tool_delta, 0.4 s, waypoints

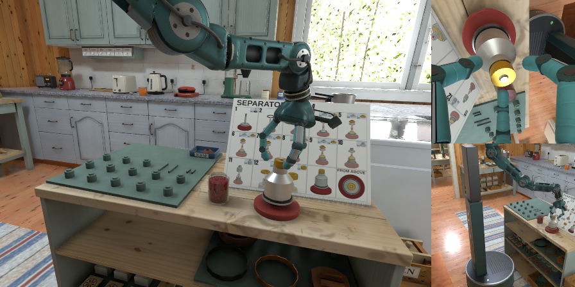R 171 201 562, -23 96 -15, -80 -27 -54, 59, tips 0 -39 152, 33 19 152, -32 19 152. Base. Camera 340, 1 28 96, 100 -3 0

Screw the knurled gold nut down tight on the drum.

R500500497500500500511t500495500i505503501m495503500 B500500499
